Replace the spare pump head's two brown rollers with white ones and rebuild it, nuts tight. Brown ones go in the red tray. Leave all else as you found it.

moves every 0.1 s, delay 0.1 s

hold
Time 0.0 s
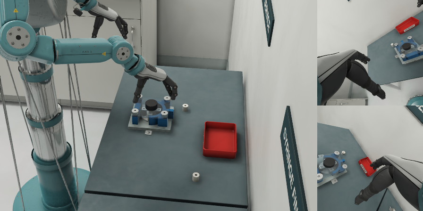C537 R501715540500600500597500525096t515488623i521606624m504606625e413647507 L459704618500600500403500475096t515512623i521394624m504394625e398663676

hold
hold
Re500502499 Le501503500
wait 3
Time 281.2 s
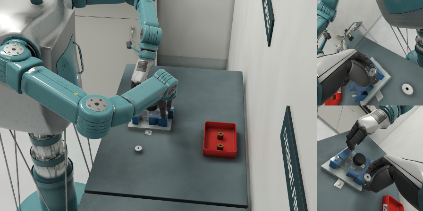C537 R510749564500600499513501599028t515525624i524568625m507568625e462691486 L487749589501600500519499598027t516475624i524432626m507432625e482687680

R500500501500458500500 L499500500500459500500
R500500500500458500500 L500500500500458500500
R500500500500456500500 L501499499500456500500
R500501500500451500500e519493553 L501499499500450500500
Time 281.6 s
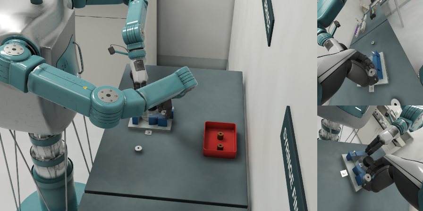C537 R510749564500600500454500589028t515525624i524568625m507568625e469693499 L486749589500600501461499592028t515475624i524432626m507432625e479690684

R501501500499446499500 L501500499499446499500
R501500500499450499500 L501500499499450499500
R500499500499459500500 L501499500500458499500
R500500499499476500500 L500500500501475499500
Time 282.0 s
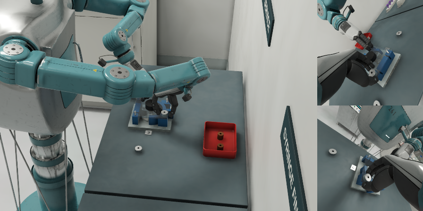C537 R510749564499600501407499536028t515525624i524568625m507568625e475691522 L487749589500600499410500543028t515475624i524432626m507432625e481701674

R500500499499491499500 L500500499501491500500
hold
L500500500500500500500
hold
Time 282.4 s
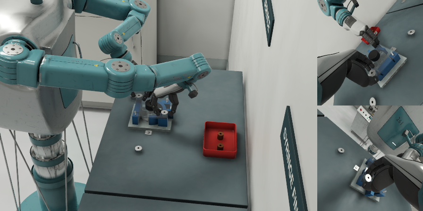C537 R510748564500600500402500522028t515525624i524568625m507568625e475690529 L487748589500600500404500529028t515475624i524432626m507432625e482704667

hold
Rt500505500i500496500m500495500 L500501500t500495500i500506500m500505500
R501501500500501500500i500490500 L500501500500501500500
R501501500500503500500t500505500i500496500m500495500 L500501500500503500500i500507500m500505500
R500500500500506500500t500504500i500501500m499500500 L500500500500506500500t500501500i500505500m500505500e501493505
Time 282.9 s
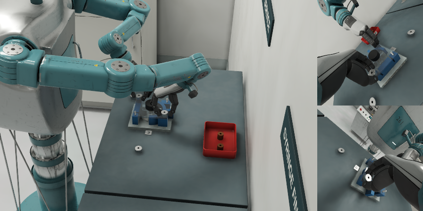C537 R510749564500600500403500523021t515528624i524564625m507565625e475690529 L487749589500600500404500530021t515472624i524436626m507435625e482704668

R501500500500517500500t500502499i500497499m500498499 L501500500500517500500t500497499i500503499m500502499
R501501500500530500500t501507498i499493499m500495498e497503465 L500501500501530500500t500489497i499505498m500504498
R500501500500543500500t501510497i499491498m500492497 L499501501501543501500t501482495i499507497m499506497
R500500500500552500500t501512496i498491497 L500500501500552501500t501482495i498508497
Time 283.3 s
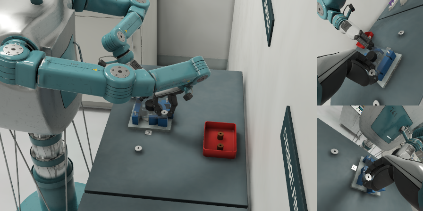C537 R510749564500600500411500545019t515531624i524564626m507565625e475691521 L487749589500600500415500552018t516472624i524439626m507438625e481700674

R500500500501551500500t501513496i498491497m499493497e482504442 L501500500499551501500i498509497m500508497e496468524
R501499500501546500500t502515495i498490497m499492497 L501500500499545500500t500484495m500508497
R501499500501542500500 L501500501499541500500
R501500500501541499500 L502500501500540500500
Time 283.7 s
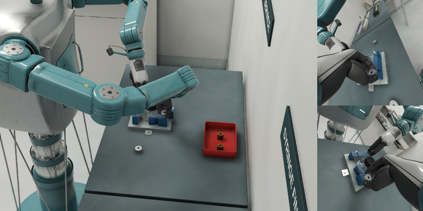C537 R510749564500600499462501592017t515531624i524563625m506563625e469692499 L486749589500600501469499595017t516470624i524439625m506438625e480688684

R501499500501539499500 L502500500500539500500
R501499500501539500500e488487476 L502500499500538500500
R501500500501539500500 L502500499500539501500
R500499500501538500500e492493487 L502500499500539501500
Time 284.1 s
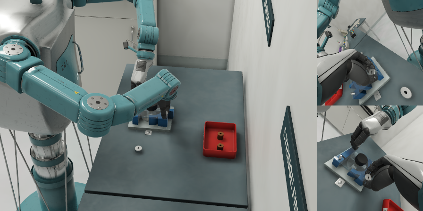C537 R510749564500600499519501598017t516531624i524562625m506562625e463690486 L486749589501600501525499597016t516470624i524438626m506438625e482684680

R500500500500539500500e491515493 L502500499500540500500
R500500501500544500500e490538501 L502500499500545500500
R501499500500548500500e493542509 L501500499500548500500
R502499499501546500500 L501499499500545500500
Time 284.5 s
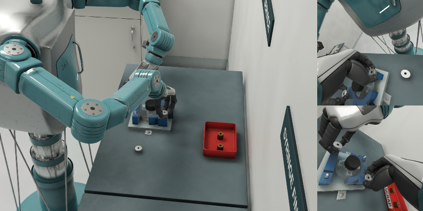C537 R510749564500600499570501571017t515531624i524562625m506563625e459695483 L487749589500600500576500565016t517469624i524438626m506438625e486688668

R501499500501540500500 L501499499500539500500t498485495
R501499500500525499500 L501500499501524500500
Rt502514496i498492498m500495498 L501500498501510500500
Rt501513496i499493498m500496498 L501499499
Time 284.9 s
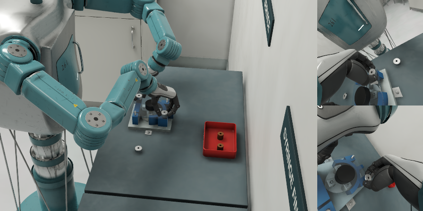C537 R510749564500600500597500524017t515530624i524561625m506562625e460704489 L487749589499600500598501518016t516469624i524438626m506438625e489689655

R501499499500500500500t502515496
Rt502517495i498492497m500494498
Rt501509498i499495499m500497499 Lt499492498i499506498m500504498
R501500500500499500500t500501500i500499500m500499500 L501500498500499499500t500499500i500501500m500501500
R501500500500492500500t500499500i500501500m500501500 L501500498500492499500t500501500i500499500m500499500
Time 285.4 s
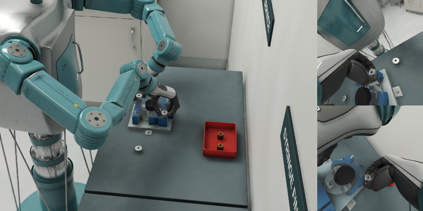C537 R510749564501600500597499523017t515530624i524562626m506562625e460704489 L487749589499600500599501516017t516469624i524438626m506437625e489689654

R501500499500479501500t500499500i500502500m500502500 L501500499500478500500t500502500i500499500m500499500
R500500499499466501500t500499500i500503500m500503500 L500500500501465500500t499502500i499499500m500498500
R499501500499455500500t500498500i500503500m500503500e499475484 L500500500501456500500t500503500i499498500m500497500e493497539
R499501501500451500500t500497500i500503500m500503500e506460489 L500500500500452500500t500502500i499497500m500497500
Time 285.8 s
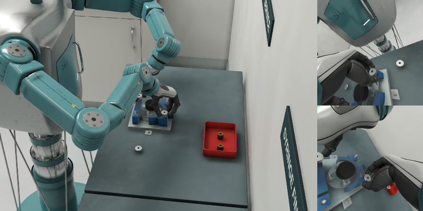C537 R510749564500600499587501549022t515527625i524564626m506564625e458702485 L487749589500600500590500543021t516472624i524435626m506436625e488690662

R501499499501454500500t500498500i500504500e508465497 L500500501499454500500
R502499499501458500500m500502500 L500499501499458500500t499501500i500497499m500498500
R501500500501460501500 L499500500500460500500i500499499e493484523
R500500500500461501500e512504518 L500500500500461500500
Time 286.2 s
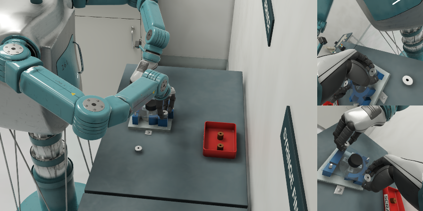C537 R510749564501600499538500592028t515525625i524568626m506567625e461690484 L487749589501600500544499590026t516474624i524432626m506432625e483686677

R500500500500462500500 L499500500500462501500e494495514
R500500500500462499500 L498499500499462501500e492512512
R500501500500460500500 L499500500499461500500
R500500500500458500500i499499500 L501500500500459500500
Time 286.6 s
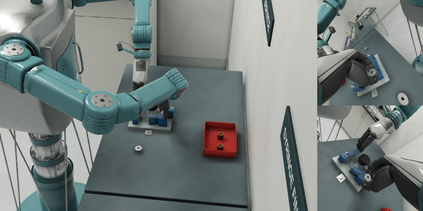C537 R510749564500600500483500599028t515525625i524569626m506568625e466692493 L486749589500600501490499599027t516474624i524432625m506432625e481684683

R500500501499456500500 L502500499500455500500
R501500500499450499500 L501499499500449499500
R501500500499447499500e515489562 L501499499499447499500
R500500500499453500500 L501499499499452499500
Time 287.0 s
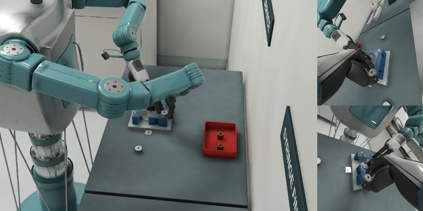C537 R510749564500600500426500567028t515525625i523568626m506568625e473692512 L486749589499600501431499573027t515474624i524432625m506432625e480694680

R500500500499465500500 L500500499500465499500
R500501499499482500500 L500500500501482500500e504506480
R501500499 L500500500
hold
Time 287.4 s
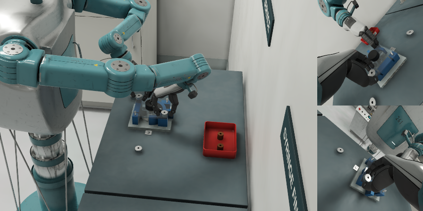C537 R510749564499600501403499523028t515525625i523568626m506568625e475690530 L487748589500600500404500529027t515474624i524432625m506432625e483702668

hold
Rt500502500i500497500m500499500 Lt500499500i500501500m500502500
R500501500500501499500t500506500i500494500m500495500 L500501500500501500500t500496500i500506500m500505500
R500501500500502499500i500493500 L500501500500503500500i500510500m500505500
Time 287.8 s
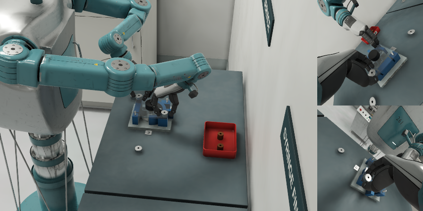C537 R510749564500600500403500522026t515526625i523566626m506568625e475689530 L487749589500600500404500529026t516474624i524432625m506433625e483702667

R500500500500506500500t500505500i500498499m500495500 L500500500500506500500t500496500i500504500m500505500
R500500500500517500500t500500499i500497499m500499500 L501500500500517500500t500502500i500502500m500505500
R501500499500530500500t501506498i500494498m500497498 L500500500500530500500t500497499i500502499m500502499
R501500499500544500500t501513496i499491498m500494497e492505448 L500501500500544500500t500489497i499506498m500503498e493477535
